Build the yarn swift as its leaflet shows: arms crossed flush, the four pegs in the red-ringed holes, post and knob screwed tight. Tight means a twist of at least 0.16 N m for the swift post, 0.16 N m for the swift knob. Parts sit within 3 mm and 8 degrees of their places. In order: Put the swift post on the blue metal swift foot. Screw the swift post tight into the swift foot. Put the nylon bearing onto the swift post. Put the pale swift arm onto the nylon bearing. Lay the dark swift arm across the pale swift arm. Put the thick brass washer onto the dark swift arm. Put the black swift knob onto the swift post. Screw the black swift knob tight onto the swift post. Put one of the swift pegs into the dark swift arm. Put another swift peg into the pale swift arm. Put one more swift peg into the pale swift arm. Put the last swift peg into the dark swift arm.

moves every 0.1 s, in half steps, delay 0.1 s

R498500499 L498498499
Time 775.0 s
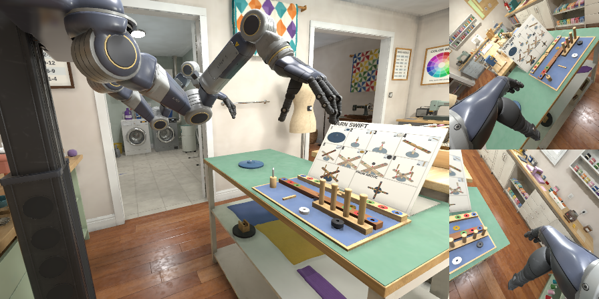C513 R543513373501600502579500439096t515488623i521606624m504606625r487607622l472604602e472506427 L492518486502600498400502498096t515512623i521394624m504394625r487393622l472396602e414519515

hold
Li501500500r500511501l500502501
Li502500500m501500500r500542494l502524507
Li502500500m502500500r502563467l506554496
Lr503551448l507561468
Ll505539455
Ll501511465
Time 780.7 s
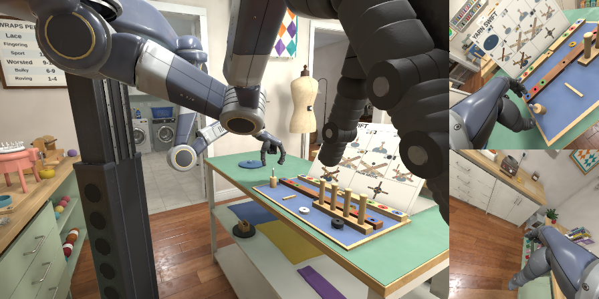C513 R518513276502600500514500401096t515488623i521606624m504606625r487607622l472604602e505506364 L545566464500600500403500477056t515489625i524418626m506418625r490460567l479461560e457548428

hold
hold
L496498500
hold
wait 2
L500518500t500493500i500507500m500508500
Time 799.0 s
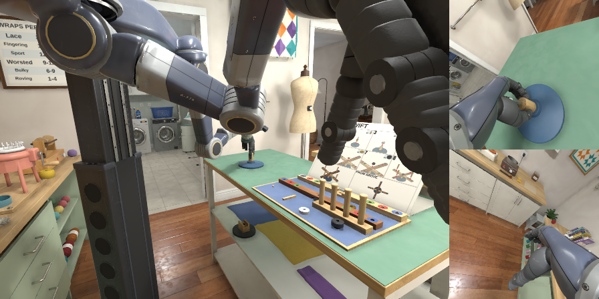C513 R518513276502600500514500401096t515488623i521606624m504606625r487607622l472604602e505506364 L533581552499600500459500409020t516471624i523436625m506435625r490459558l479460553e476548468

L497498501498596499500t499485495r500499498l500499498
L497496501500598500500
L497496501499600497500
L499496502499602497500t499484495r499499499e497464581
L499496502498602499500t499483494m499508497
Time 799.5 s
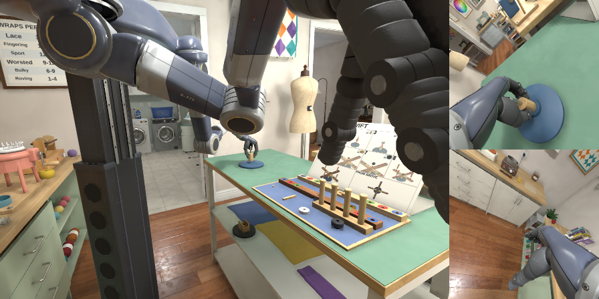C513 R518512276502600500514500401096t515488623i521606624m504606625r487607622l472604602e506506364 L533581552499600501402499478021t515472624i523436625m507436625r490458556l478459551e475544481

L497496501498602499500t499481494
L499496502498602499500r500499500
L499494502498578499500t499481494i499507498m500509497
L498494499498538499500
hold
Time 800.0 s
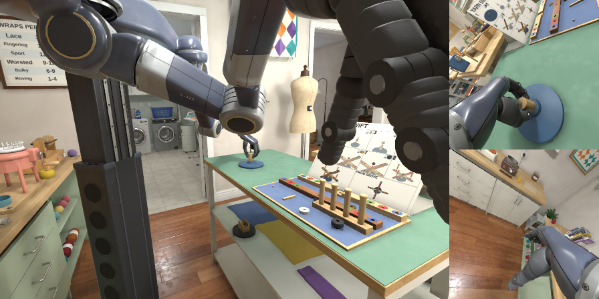C513 R519512277502600500514500401096t515488623i521606624m504606625r487607622l472604602e505506364 L533581552500600500413499549020t516471624i523435625m506435625r490457556l478459551e479530500

hold
L500496500498494499500t499486496i500505499m500507498
L500496500498484499500t500495499i500502500m500502499
L500496500500460500500t500501500i500499500m500499500
L500498500500436500500t500502500i499498500m500498500
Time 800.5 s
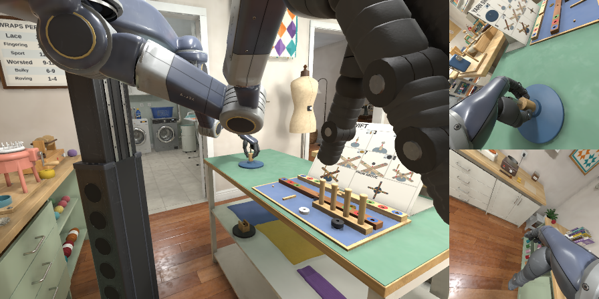C513 R518512276502600500514500401096t515488623i521606624m504606625r487607622l472604602e505506364 L533581552500600500407500536022t515472624i524435625m506435625r490457556l478459551e478533497

L498498499500418500500t500503500i499496500m500497500
L497498498500406500500i500497500m500497500
L498498496500402500500i500499500
L498500496500402500500i500501500
L497500498500400500500t500501500i501500500m500499500r500502503l500500503
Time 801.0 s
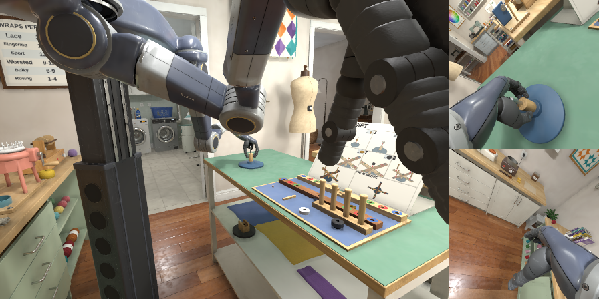C513 R518513276502600500514500401096t515488623i521606624m504606625r487607622l472604602e505506364 L533581552500600499411500453028t515475624i523432625m506432625r490457556l478459551e475546476

L498500499502400501500i500499500m500499500r500503504l500501503
L500498500502404501500m500499500r500501505l501502506
L498498499500406500500i500499500r500501503l500501503e512502486
L498500499500404500500
L498500499501400503500r500500502l500500502
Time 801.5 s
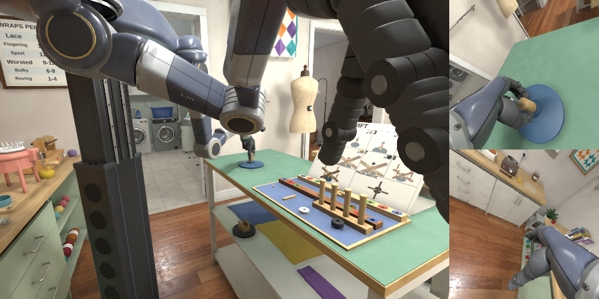C513 R518512276502600500514500401096t515488623i521606624m504606625r487607622l472604602e505506364 L533581552501600500483500402030t515476624i524431625m506430625r490460561l478460556e478548468

L500500500501400503500i500499500r500500502
L500500500499400502500r500500502
L498498499499400502500r500500502l501500502
L497498498499400502500r500500502e576450553
L497498498499400502500r500500502
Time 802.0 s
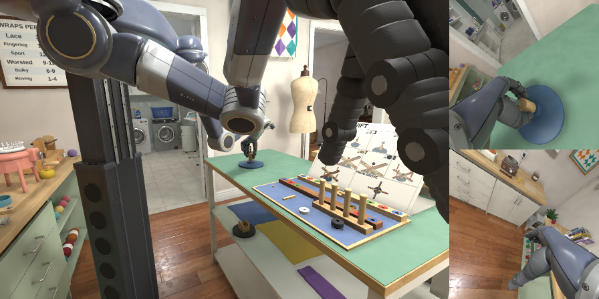C513 R519513276502600500514500401096t515488623i521606624m504606625r487607622l472604602e505506364 L533581553501600500569500428031t515476624i524430625m506430625r490459565l479460559e495540478

L497496498499406502500
L500496496499440502500
L499496497499476502500l500501500
hold
hold
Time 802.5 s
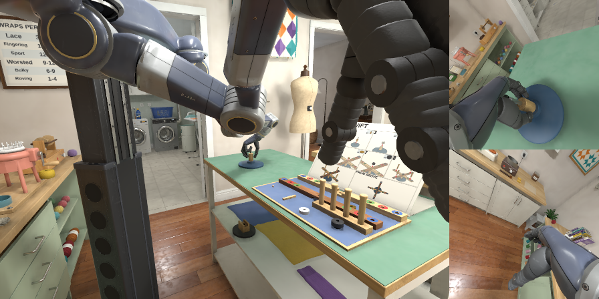C513 R519513276502600500514500401096t515488623i521606624m504606625r487607622l472604602e505506364 L533581552499600500594501467031t515476624i524430625m506430625r490460566l479461559e506529485

hold
hold
L497498498500502500500t500495500i500504500m500504500
L497498498500506500500
L497498498500508500500i500504500m500505500
L498498499501512498500t500501500i500504500m500504500
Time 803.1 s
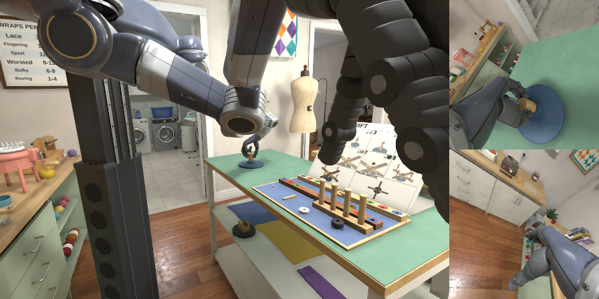C513 R519512276502600500514500401096t515488623i521606624m504606625r487607622l472604602e505506364 L533581552499600500593501464025t515473624i524433625m506434625r490460566l479461559e505530485

L498498499501528498500t500495499i500501500m500502499
L498498499500548500500t501483495i499506498m500507497r500500498l500499498
L498498499500572500500t502472490i498510496m500511495r500500497l501500497
L496498500500592500500t502474491i498510497l501499497
L496498500500600500500i499510497m500511495r500500497l501499497
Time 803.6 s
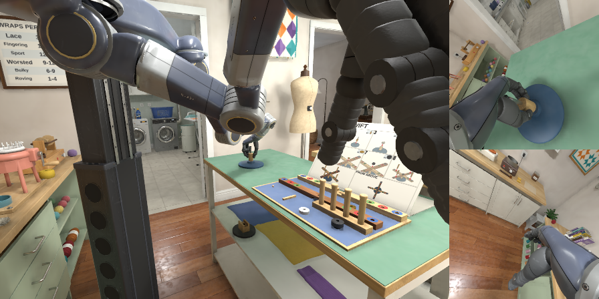C513 R519513276502600500514500401096t515488623i521606624m504606625r487607622l472604602e505506364 L533581552500600500568500427020t516471624i523436624m506435625r490460563l479461557e493541476

L496498500501602498500t501477492r500500497
L497498501501602498500t501478492m499511496l500500498
L497498501501600498500t500480493i498508497m499510496r500500497l500500498
L497498501501598498500t500481494i498508498m500509497l500500498e456510489
L497498501501598498500t500482494i498507498r500499497l500499498
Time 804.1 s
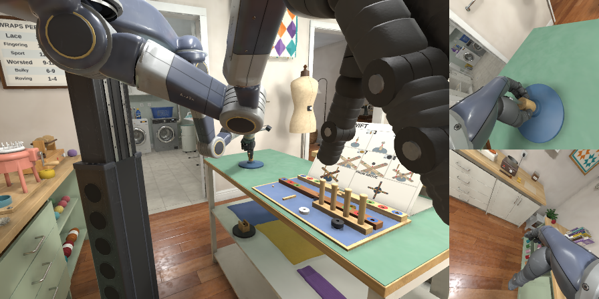C513 R518512276502600500514500401096t515488623i521606624m504606625r487607622l472604602e505506364 L533581552500600500480500402020t516470624i524436624m506435625r490460559l479460554e477548468

L497498501501598498500t500483495l500499498
L499498502501596498500i499507498m500509497
L499498502500598500500t500484495m499508497r499499499l500499499
L499498502498602499500
L499498502498602499500t499484495r500499499
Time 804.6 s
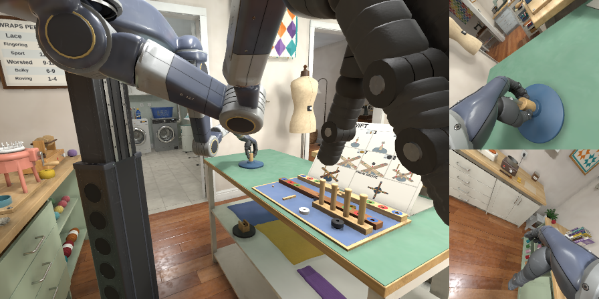C513 R518513276502600501514500401096t515488623i521606624m504606625r487607622l472604602e505506364 L533581552499600500410499456020t516471624i524436625m506436625r490458557l478458551e475545479

L499498502499602497500t499483495r500499499
L499498502498602499500
L499496502498600499500
L500496500498568499500
hold
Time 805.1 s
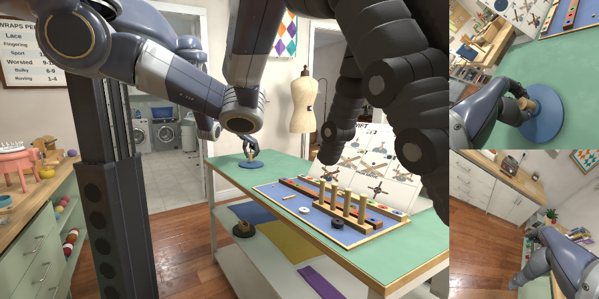C513 R518513276502600500514500401096t515488623i521606624m504606625r487607622l472604602e505506364 L533581552500600500411500545020t516471624i524435625m505436625r490458556l478458551e479530500

L498496499
L498496499500500500500
Lt498486496i499506499m500506498
L500496500500496500500t499494498i500502499m500503499
L500498500500488500500t500501500i500499500m500499500
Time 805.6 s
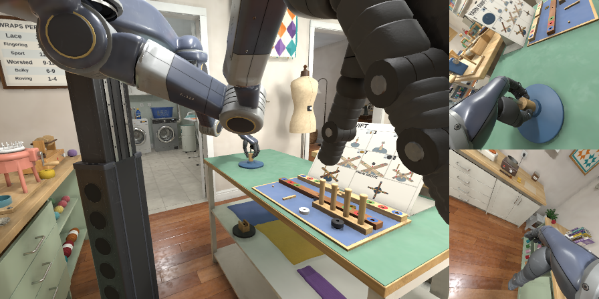C513 R518513276502600500514500401096t515488623i521606624m504606625r487607622l472604602e505506364 L533581552500600500413500549020t516471624i524435625m505436625r490458556l478458551e479529500

L498498499500466500500t500502500i500498500m500498500
L498498499500440500500t500502500i500497500m500497500
L497500498500420500500t500502500i500497500m500497500e474558432
L498500496500408500500i500498500
L498498496500402500500t500502500i499500500r500500501l500500501
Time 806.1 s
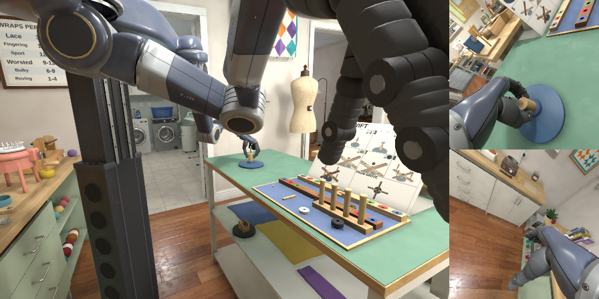C513 R519513277502600500514500401096t515488623i521606624m504606625r487607622l472604602e506506364 L533581553500600500400500501028t516475624i524432625m505432625r490458556l478458551e475541486

L498498499501402498500i500500501m500499500r500500503l501502503
L498498499501402498500t499501500i500499500r500501503l500501503
L498498499500400500500m501499500r500502507l501502505
L498500499500402500500i500499500l500501503
L500500500500404500500r500500504
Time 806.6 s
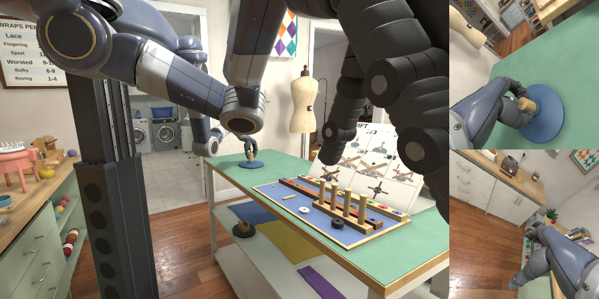C513 R518512276502600500514500401096t515488623i521606624m504606625r487607622l472604602e505506364 L533581552501600500439500421030t515476624i524431625m506431625r490459562l478460556e475548468

L500498500499404502500r500500502l500500502
L498498499501402503500r500500502e534488517
L498500499501402503500
L498500499501400503500l501500501
L498498499499400502500l501500501
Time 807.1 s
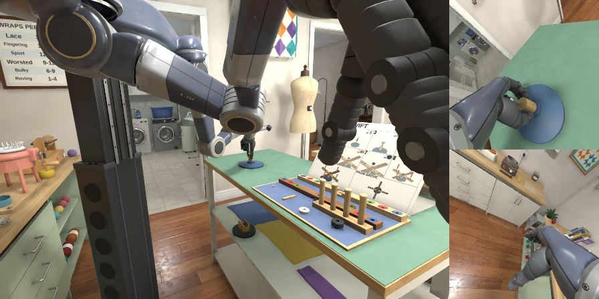C513 R518513276502600500514500401096t515488623i521606624m504606625r487607622l472604602e505506364 L533581552501600500525500403031t515476624i524430625m506430625r490460566l478461558e486545472

L498498499499400502500
L498498499499400502500
L499496497499402502500
L500496496499430502500
hold
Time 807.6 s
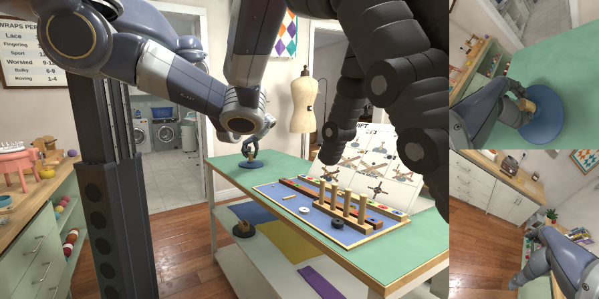C513 R519513277502600500514500401096t515488623i521606624m504606625r487607622l472604602e505506364 L533581553500600501592500460031t515476624i524430625m506430625r490460566l479461559e505530484

L497496498500494500500
L497496498
hold
Lt500499500i500502500m500501500
L498498499498502499500t500495500i500505500m500504500
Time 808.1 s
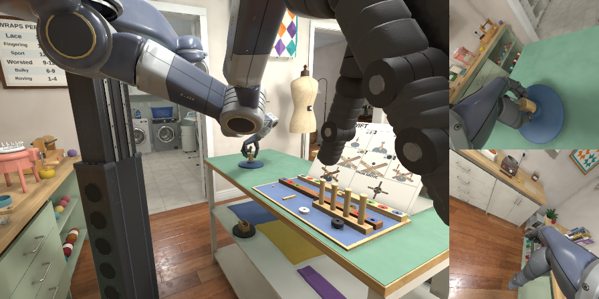C513 R518513276502600500514500401096t515488623i521606624m504606625r487607622l472604602e505506364 L533581552499600501594501467031t515476624i524430625m506430625r490460566l479461559e506530485

L498498499500504500500i500505500
L496498500500506500500t500496500i500505500m500505500
L497498498500510500500i500501500m500501500
L497498498500524500500t501486496i499506498m500505498r500500498l500500499
L498498499500542500500t502476492i498510497m499509496r500500497l500500497
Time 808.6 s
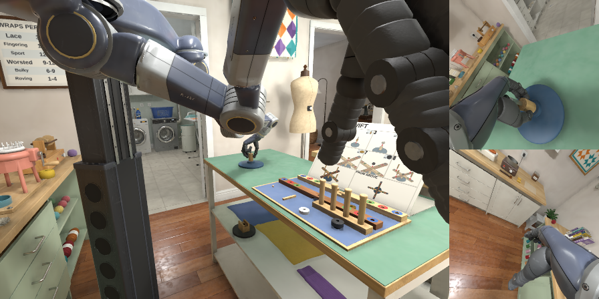C513 R518512276502600500514500401096t515488623i521606624m504606625r487607622l472604602e505506364 L533581552499600500592501460023t516473625i524435626m506434625r490460566l479461559e504532483

L498500499500566500500t501476492i498511497m499510496e445548471
L496498500501586498500r500500497l501500498
L496498500501598498500t501479493i499511497r500500497l501499498
L496498500500602500500t500481494i499510497m500508497l501499498
L496498500500602500500t500482494i499509497r500500497l500500498
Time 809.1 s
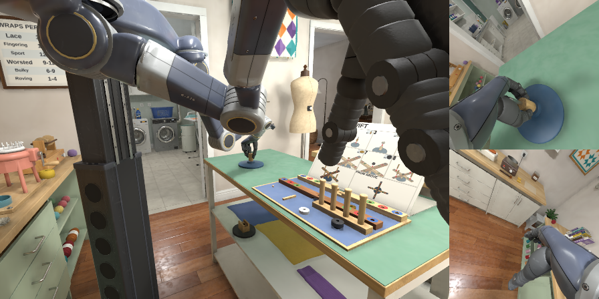C513 R518513276502600500514500401096t515488623i521606624m504606625r487607622l472604602e505506364 L533581552500600500541500409020t516471624i523436625m506436625r490460561l479460555e486545473

L496498500500602500500t500483495i499508498m500506498l500500498
L496498500501600498500t499484495i499507498r500499497l500500498
L496498500501598498500t499485496l500499498
L497498501501596498500t499486496r500499498
L497498501499596497500r499499498l500499499e483492534
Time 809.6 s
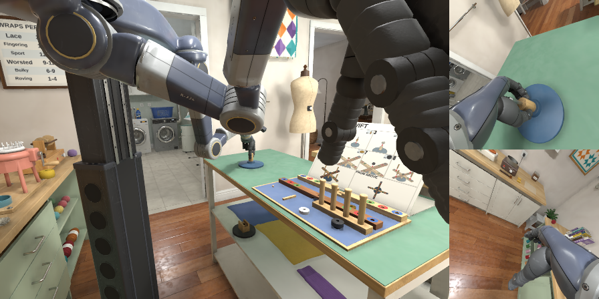C513 R518513276502600500514500401096t515488623i521606624m504606625r487607622l472604602e505506364 L533581552499600500451500413020t516471624i523436625m506435625r490459558l479459552e476548468

L497498501498598499500t499487496i499507498m501505498l500499499
L496498502498600499500r500499499
L497498501499602497500i499506498r500498499
L497498501499602497500t499486496
L497498501498602499500
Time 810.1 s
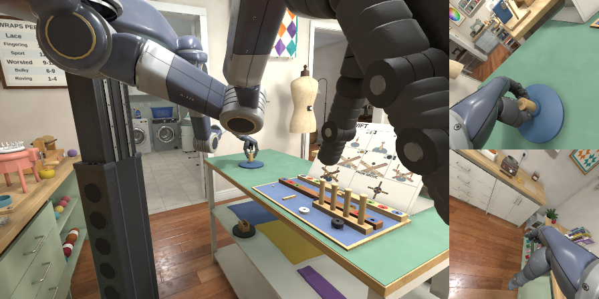C513 R518513276502600500514500401096t515488623i521606624m504606625r487607622l472604602e505506364 L533581552500600501401500487021t515472624i523436625m507435625r490457556l478458551e475541486

L499498502498602499500t499484495i499507498m499506498
L499496502498578499500
L497496501498538499500t499483495i499508498m500507498
hold
hold
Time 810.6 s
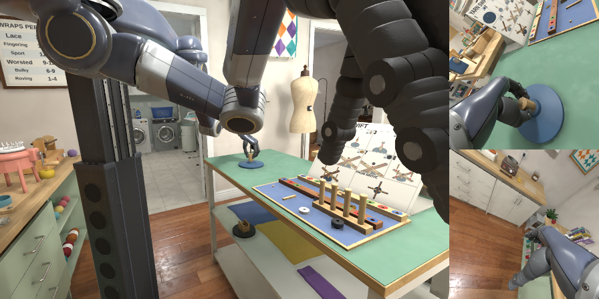C513 R519513277502600500514500401096t515488623i521606624m504606625r487607622l472604602e505506364 L533581552500600500413500550020t516471624i524436625m506435625r490457556l478458551e479529501

L500498500500494500500t499488497i499506498m500506498
L500498500500484500500t500496499i500502499m500502499
L498498499500460500500t500501500i500499500m500499500
L500498500500436500500t500502500i500497500m500498500
L498498499500418500500t500503500i499496500m500497500
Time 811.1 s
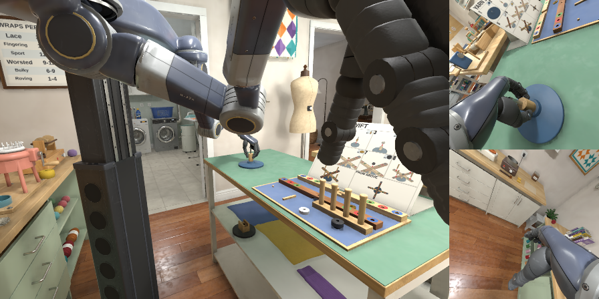C513 R518512276502600500514500401096t515488623i521606624m504606625r487607622l472604602e505506364 L533581552500600500405500530023t515473624i524435625m507434625r490457556l478458551e477536493

L497500498500406500500m500497500e480554419
L498500496500402500500i500498500
L498498499500400500500t500501500i500498500r500501502l500501501
L498498499500400500500m500499500r500502506l501502505
L498498499500402500500r500502504l500502504
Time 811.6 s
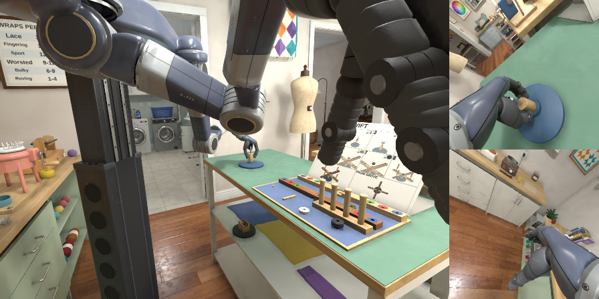C513 R518513276502600500514500401096t515488623i521606624m504606625r487607622l472604602e505506364 L533581552500600499417499445029t515475624i524431625m507431625r490457557l478459551e474547473

L499498497502404501500r500502507l501502506
L498500499502404501500
L498500499502404501500r500501505l501500504
L500500500500402500500r500500502l500500502e536488521
L500498500499400502500
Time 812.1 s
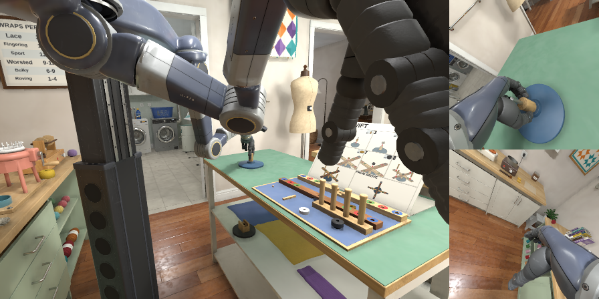C513 R518513276502600500514500401096t515488623i521606624m504606625r487607622l472604602e505506364 L533581552501600500492500400030t515476624i523430625m507430625r490460565l479461559e480548469

L497498501501400503500
L498498499501400503500
L498498499499400502500
L499498497497400501500
L499498497499406502500
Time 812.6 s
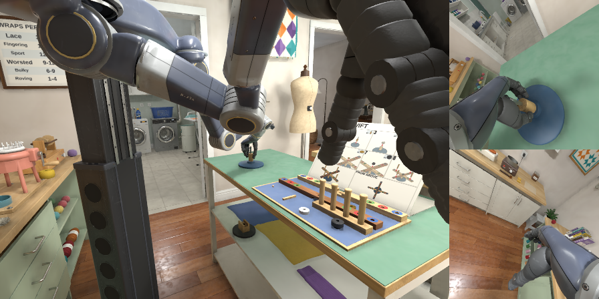C513 R519513276502600500514500401096t515488623i521606624m504606625r487607622l472604602e505506364 L533581553501600501576500434031t515476624i523430625m507430625r490460566l479461559e499536481

L498496496499438502500
hold
hold
L498496496500500500500
hold
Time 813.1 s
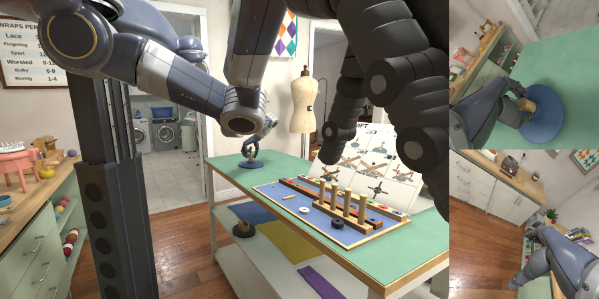C513 R518512276502600500514500401096t515488623i521606624m504606625r487607622l472604602e505506364 L533581552500600500594500466031t515476624i523430625m507430625r490460566l479461559e505530485

hold
L497500501500502500500t500497500i500502500m499503500
L497500501500504500500t500495500i500504500m499505500
L498498499500506500500m500505500
L498496499501512498500t500501500i500504500m500504500
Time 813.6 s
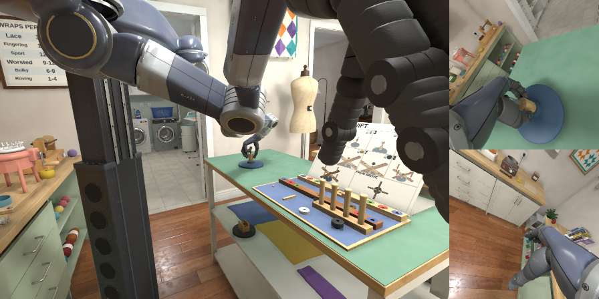C513 R519512277502600500514500401096t515488623i521606624m504606625r487607622l472604602e505506364 L533581552499600500593501465025t515473624i523433625m506434625r490460566l479461559e505530485

L497498498501530498500t500499500i500499500m500501500
L497498498500550500500t501488497i500504499m500505498r500500499l500500499
L498498499500572500500t502477493i499509497m500509496r500500497l501500497
L497498501500590500500t502473490i499512496m500512494e425552462
L497498501500600500500t502476492i499510497m500511495r500500497l501499497
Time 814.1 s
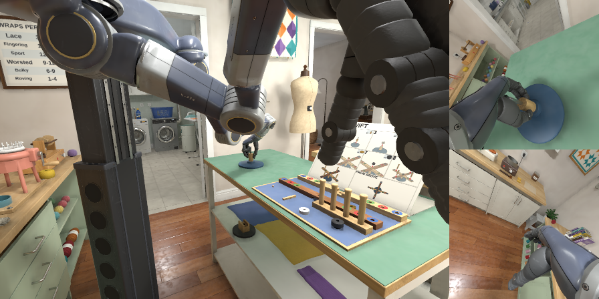C513 R519513276502600500514500401096t515488623i521606624m504606625r487607622l472604602e505506364 L533581552500600500568500427020t516471624i524435625m506436625r490460564l479461558e493541477

L497498501501602498500m499512496r500500497l501499497
L497498501501602498500t501477492m499511496
L497498501501602498500t501478493i498509498r500500497l500500498
L498498499500600500500t500480494i498508498m500509497l500500498
L497498501500598500500t500482495i499507498m500508497r500499497l500500498
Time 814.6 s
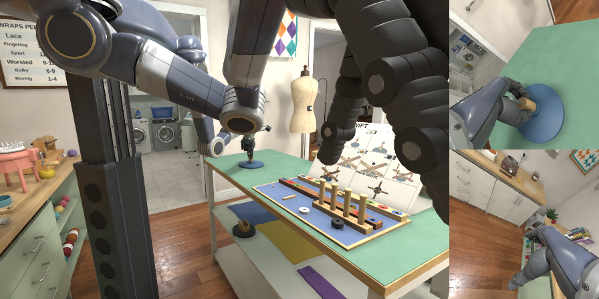C513 R518512276502600500514500401096t515488623i521606624m504606625r487607622l472604602e505506364 L533581552500600500480500402020t516471624i524435625m506436625r490460560l479460554e477548468

L497498501501596498500t500484495i499507498m500508497l500499498e477498519
L497498501499596497500t500485495i499506498m500507497
L497498501498598499500t499486496r499499499
L500498500498602499500m500506497l500499499
L500498500499602497500t499485496r500499499
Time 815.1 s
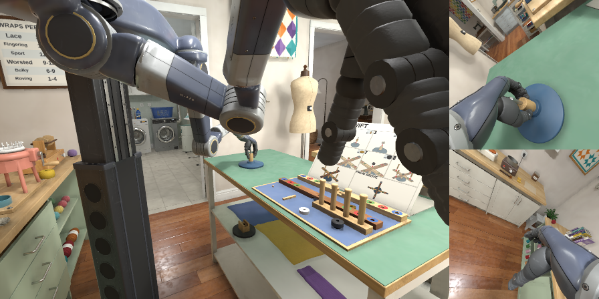C513 R518512276502600500514500401096t515488623i521606624m504606625r487607622l472604602e505506364 L533581552499600500410499456020t516471624i523435625m506436625r490459557l479459552e474545479

L498498499499602497500t499484495m500507497r500499499
L498498499500602500500t499483495
L498496499498600499500i499507499r500499499
L498496499498568499500t499482494i499507498
L498496499498528499500
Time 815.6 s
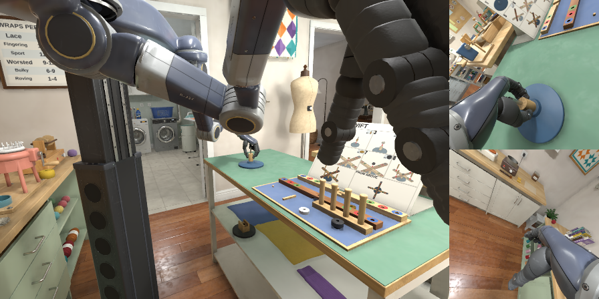C513 R518512277502600500514500401096t515488623i521606624m504606625r487607622l472604602e505506364 L533581552500600500410500544020t516471624i523435625m506436625r490458556l478458551e479530500

Lt499483495
hold
Lt499486496i499506498m500507498
L498496499499496502500t499494498i500503499m500503499
L498498499500488500500t500501500i500499500m500499500
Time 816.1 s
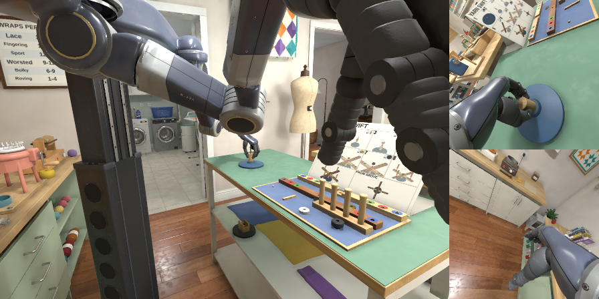C513 R518512276502600500514500401096t515488623i521606624m504606625r487607622l472604602e505506364 L533581552500600500413500549021t516471624i523435625m506436625r490457556l478458551e479529500

L498498499500466500500t500502500i500498500m500498500
L498498499500440500500t500502500i500497500m500497500
L499498497500420500500t500502500i500497500m500497500
L498498496500408500500i500499500
L498498496500402500500
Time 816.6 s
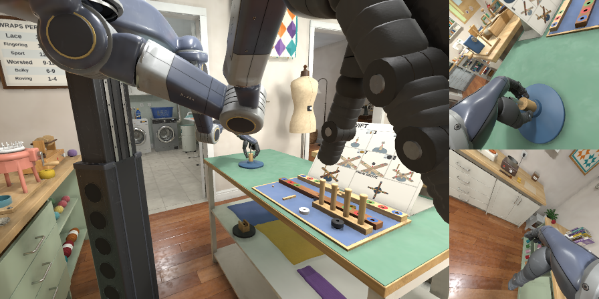C513 R518512277502600500514500401096t515488623i521606624m504606625r487607622l472604602e505506364 L533581553500600500400500501028t515475624i524431625m506432625r490457556l478458551e475541485

L497500498500402500500t500501500m500499500r500500501l500500501
L498500499500402500500i500499500r500500503l500501503
L498500499500402500500m500499500r500503505l501503504
L498498499502402501500r500502506l501502505
L501498498502404501500r500501503l500501503
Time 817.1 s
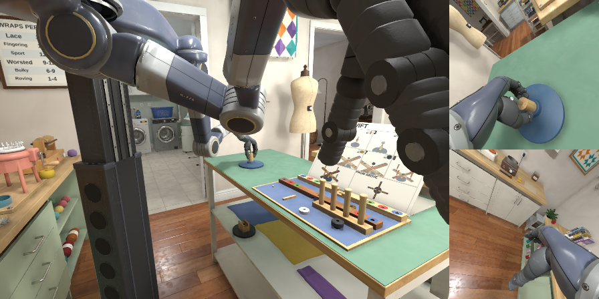C513 R518513276502600500514500401096t515488623i521606624m504606625r487607622l472604602e505506364 L532581552500600499439500421030t515476624i524431625m506431625r490459560l479461554e476548468

L501498498500404500500m501499500r500500502l500500502
L498500499499402502500r500500502l500500502
L497500501501400503500
L500500500501400503500r500500502
L500500500499400502500r500500502l500500502
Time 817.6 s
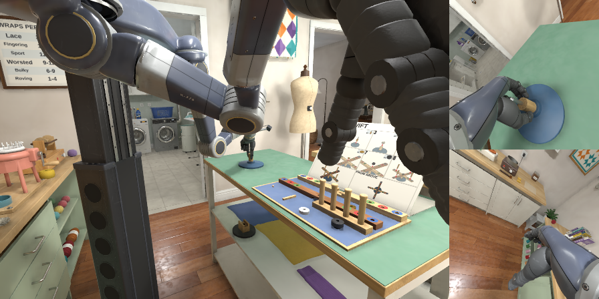C513 R518513276502600500514500401096t515488623i521606624m504606625r487607622l472604602e505506364 L532581552501600500526500403030t515476624i524431625m507430625r490460564l478461558e487545471

L498498499499400502500
L499496497499402502500
L499496497499402502500
L498496496499430502500
L498496496
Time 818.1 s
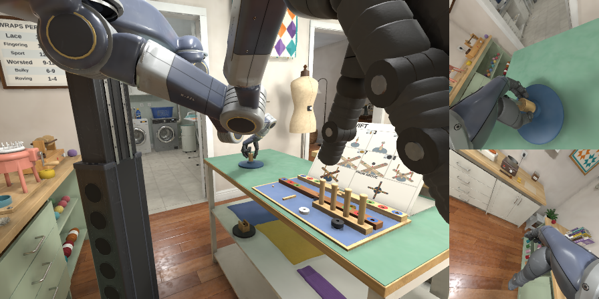C513 R519513277502600500514500401096t515488623i521606624m504606625r487607622l472604602e505506364 L533581553500600500592500461031t515476624i524431625m507430625r490460566l478461560e506530483

L498498496500494500500
hold
hold
L497498501500504500500t500499500m500501500
Lt500495500i500503500m500505500
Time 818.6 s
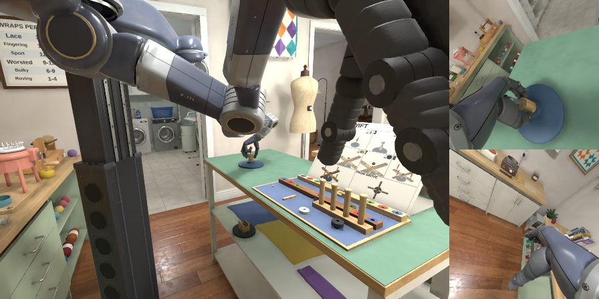C513 R518513276502600500514500401096t515488623i521606624m504606625r487607622l472604602e505506364 L533581552500600500594501466031t515476624i524431625m507430625r490460566l478461560e506530484

L497498498500506500500
L497498498500512500500t500496500i500503500m500505500
L497498498500530500500t499501500i500503501m500504500
L497498498500550500500i500503501m499500500
L498498499498572499500t500494499i500501500m500502499e440550468
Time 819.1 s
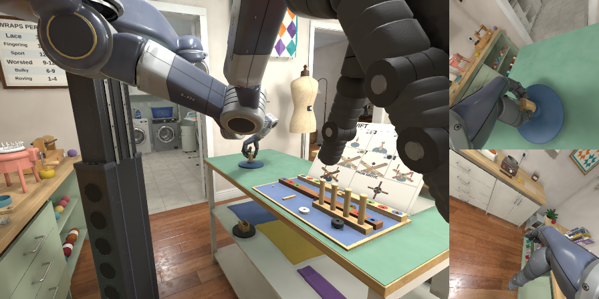C513 R519513276502600500514500401096t515488623i521606624m504606625r487607622l472604602e505506364 L533581552499600500587501450024t515474625i524434626m507435626r490460566l478461560e502535480

L498498499498590499500t501482495i499505498m500506497r500500498l501500498
L498500499500600500500t502476492i499508496m500511495r500500497
L497498498501602498500i499509497m499511496l501499497
L496498500501602498500t501479493r500500497
L497498501501602498500t500479493r500500497l501500497
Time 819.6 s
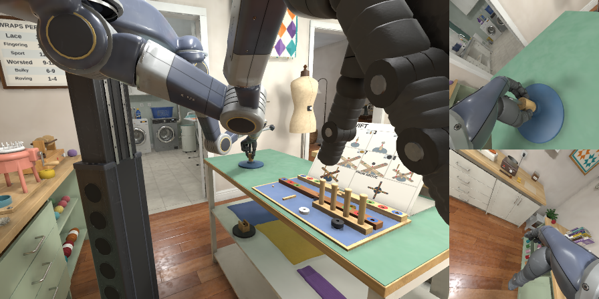C513 R518513276502600500514500401096t515488623i521606624m504606625r487607622l472604602e505506364 L533582552500600499518499402020t517471624i524435625m506435625r490460563l479460557e483547469

L497498501501598498500l500500498
L497498501501596498500t499481494r500500497l500500498e467502504
L497498501501596498500t499482495i498508498m500510497l500500498
L497498501501598498500t498483495i498507498m501509497r500499497l500499498
L497498501500600500500l500499498
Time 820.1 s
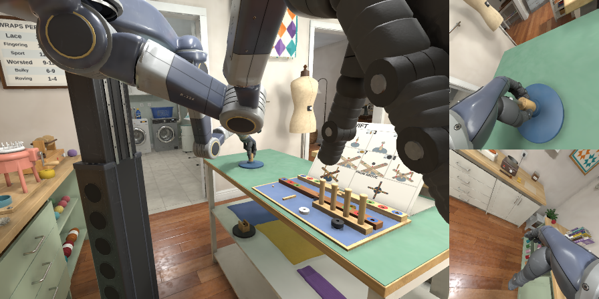C513 R518512276502600500514500401096t515488623i521606624m504606625r487607622l472604602e505506364 L533581552500600500432500426020t517471624i524436625m505436625r491460559l479460554e475548471

L499498502498600499500t498484495i499506498
L499498502498602499500t498485496m500508497r499499499l500499499
L497498501498602499500i499505499l500499499e505450593
L497498501498602499500t498485496r499499499
L497498501498600499500r500499499
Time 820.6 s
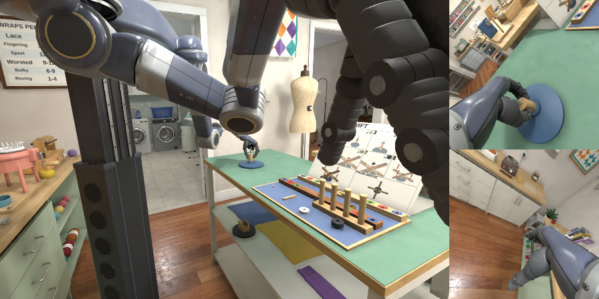C513 R518513276502600501514500401096t515488623i521606624m504606625r487607622l472604602e505506364 L533582552500600501401500512021t516471624i523436625m506436625r490458557l478458552e476537492

L498496499498568499500
Lt497487496m500507497
L498496499498506499500i500504498r500499500
Li500504499
hold
